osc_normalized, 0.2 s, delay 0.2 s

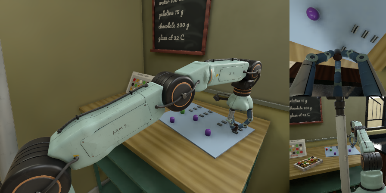R 649 -215 67, 5 -2 -100, 95 -30 6, 22, tips 0 -19 147, 16 9 146, -16 10 147. Base. Camera -34 -344 454, 64 67 -39, 71 -70 -3

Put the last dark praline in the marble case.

[-0.115, 0.264, 0.078, -0.002, 0.010, 0.060, 0.91, 0.000, 0.000, 0.000, 0.000, 0.000, 0.000, 0.000, 0.000, 0.000, 0.000, 0.000, 0.000]
